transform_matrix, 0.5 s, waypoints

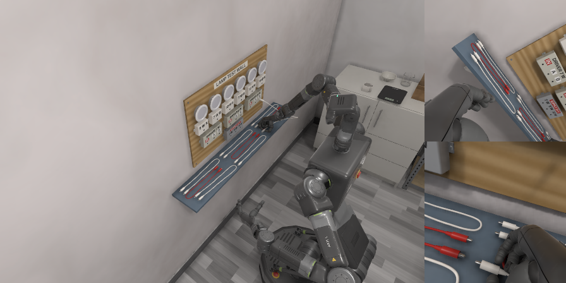R 540 -326 875, 3 42 -91, 100 -6 0, 8, tips 18 30 106, 18 63 107, 6 44 74, -10 40 66, -22 39 60. L 242 286 1010, 36 -93 -6, -88 -36 32, 96, tips 15 12 123, 21 -106 124, 4 -106 125, -13 -107 122, -28 -104 102. Base. Camera -169 984 2149, 49 -55 -68, -77 -63 -5
right matrix: 0.050 0.998 0.026 0.540 0.905 -0.057 0.422 -0.326 0.423 0.003 -0.906 0.875; gripper: 0.008; thumb: 0.018 0.030 0.106; index: 0.018 0.063 0.107; middle: 0.006 0.044 0.074; ring: -0.010 0.040 0.066; little: -0.022 0.039 0.060
left matrix: 0.321 -0.875 0.361 0.242 0.065 -0.360 -0.931 0.286 0.945 0.322 -0.058 1.010; gripper: 0.096; thumb: 0.015 0.012 0.123; index: 0.021 -0.106 0.124; middle: 0.004 -0.106 0.125; ring: -0.013 -0.107 0.122; little: -0.028 -0.104 0.102
base: 0.000 0.000 0.000

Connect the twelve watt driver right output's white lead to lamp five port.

right matrix: 0.056 0.998 0.023 0.539 0.904 -0.060 0.423 -0.320 0.423 -0.003 -0.906 0.871; gripper: 0.010; thumb: 0.017 0.030 0.107; index: 0.017 0.065 0.108; middle: 0.007 0.044 0.074; ring: -0.010 0.041 0.066
left matrix: 0.324 -0.876 0.358 0.242 0.061 -0.358 -0.932 0.286 0.944 0.324 -0.063 1.010
